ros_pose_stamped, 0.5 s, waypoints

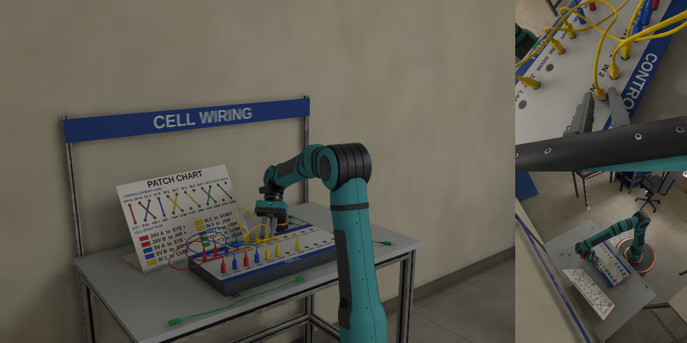R 609 -90 71, -42 53 -73, 78 62 0, 23. Camera -681 878 694, 79 -57 -24, -59 -81 -2
pose: {position: {x: 0.6085, y: -0.0905, z: 0.0712}, orientation: {x: -0.406, y: -0.838, z: -0.158, w: 0.328}}
gripper: {position: 0.0226}

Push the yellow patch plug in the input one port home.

pose: {position: {x: 0.6182, y: -0.1039, z: 0.1023}, orientation: {x: -0.421, y: -0.832, z: -0.164, w: 0.322}}
gripper: {position: 0.0228}
